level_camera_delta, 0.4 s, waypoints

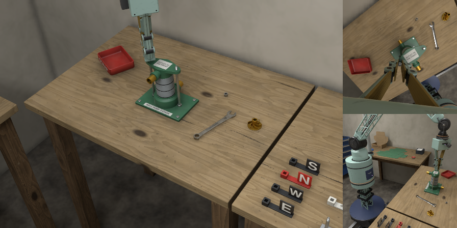R -135 812 1214, 0 100 0, 23 0 -97, 12. Camera 997, -5 66 75, 100 8 0

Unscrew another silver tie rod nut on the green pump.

R500500500500466500488
